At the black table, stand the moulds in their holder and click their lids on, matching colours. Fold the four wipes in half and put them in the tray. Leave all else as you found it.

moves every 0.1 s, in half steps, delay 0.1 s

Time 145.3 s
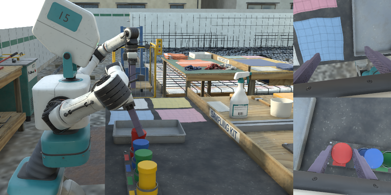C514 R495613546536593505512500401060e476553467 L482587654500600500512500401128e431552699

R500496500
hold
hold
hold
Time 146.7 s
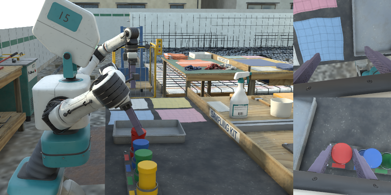C514 R495611545545589506512500401059e475551467 L482587654500600500512500401128e431552699

R498500500501500494500
R498500498501500496500
hold
R498500500
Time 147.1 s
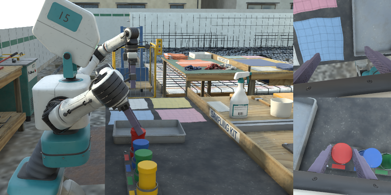C514 R494611545548587506512500401059e475551467 L482587654500600500512500401128e431552699

hold
R500502500
R500504498
R500506498
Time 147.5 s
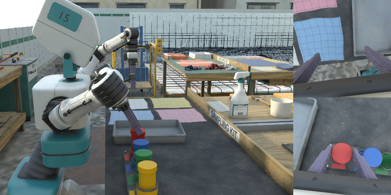C514 R494611545548587506512500401059e475551467 L482587654500600500512500401128e431552699

R500506500
hold
hold
hold
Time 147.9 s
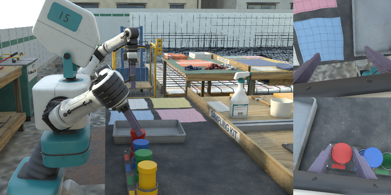C514 R494612545548588506512500401059e475551467 L482587654500600500512500401128e431552699

R500502500
hold
R500504500
R500504500
R500506500
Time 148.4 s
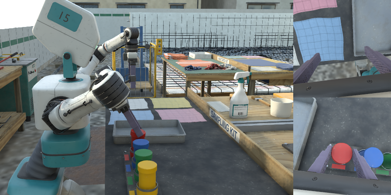C514 R494613545548587506512500401059e475551467 L482587654500600500512500401128e431552699

R500506500498500500500
R500504500498500502500
R500506500499500506500
R500508500499500506500
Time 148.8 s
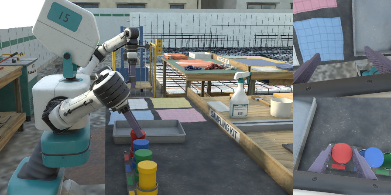C514 R494613545547588506512500401059e476552468 L482587654500600500512500401128e431552699

R500508500499500506500
R500510498499500506500
R500510498
R500510500
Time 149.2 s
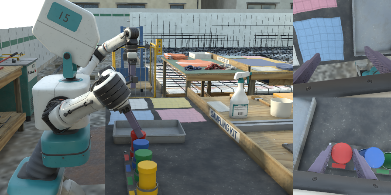C514 R494614545545589505512500401059e476552467 L482587654500600500512500401128e431552699

R500512500
R500500500500500500500
hold
R502502500
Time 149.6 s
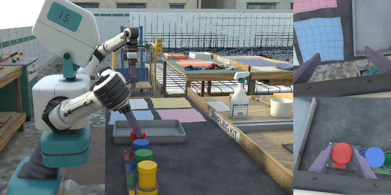C514 R494614546545589506512500401059e476552468 L482587654500600500512500401128e431552699

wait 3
R500504498500500502500
R500508498
R500514500
R500520500498502502500
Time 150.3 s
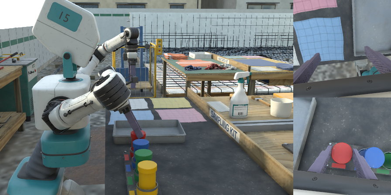C514 R494614545545589506512500401059e476553467 L482587654500600500512500401128e431552699

R502522498
R502522498
R502524498
R502526498
